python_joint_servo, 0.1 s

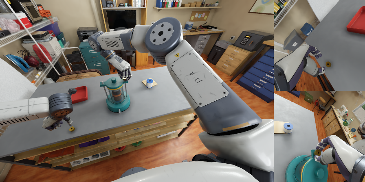R joints 113 -6 -127 49 124 -115 164, 583 -67 233, 0 0 -100, -53 -85 0, 21, tips 15 28 125, 24 65 126, 6 64 126, -10 40 66, -21 39 60. L joints 104 51 -121 124 66 -100 148, 448 301 87, 0 0 -100, -26 -97 0, 40, tips 15 -19 124, 23 -74 125, 6 -75 125, -10 -40 66, -21 -39 60. Torso joints 674. Base. Camera 128 -21 568, 68 -18 -71, -26 -97 0
right.servo_j([1.971, -0.099, -2.213, 0.863, 2.157, -2.005, 2.858])
right.gripper.move(0.021)
right.move_thumb(0.015, 0.028, 0.125)
right.move_index(0.024, 0.065, 0.126)
right.move_middle(0.006, 0.064, 0.126)
right.move_ring(-0.010, 0.040, 0.066)
right.move_little(-0.021, 0.039, 0.060)
left.servo_j([1.815, 0.897, -2.108, 2.167, 1.156, -1.747, 2.586])
left.gripper.move(0.040)
left.move_thumb(0.015, -0.019, 0.124)
left.move_index(0.023, -0.074, 0.125)
left.move_middle(0.006, -0.075, 0.125)
left.move_ring(-0.010, -0.040, 0.066)
left.move_little(-0.021, -0.039, 0.060)
torso.move(0.674)
base.move(0.000, 0.000, 0.000)

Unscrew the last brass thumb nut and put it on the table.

right.servo_j([1.964, -0.084, -2.174, 0.890, 2.105, -2.006, 2.841])
right.gripper.move(0.020)
right.move_thumb(0.016, 0.028, 0.125)
right.move_index(0.024, 0.059, 0.126)
right.move_middle(0.006, 0.065, 0.126)
left.servo_j([1.814, 0.897, -2.108, 2.166, 1.156, -1.747, 2.585])
left.gripper.move(0.041)
left.move_thumb(0.015, -0.018, 0.124)
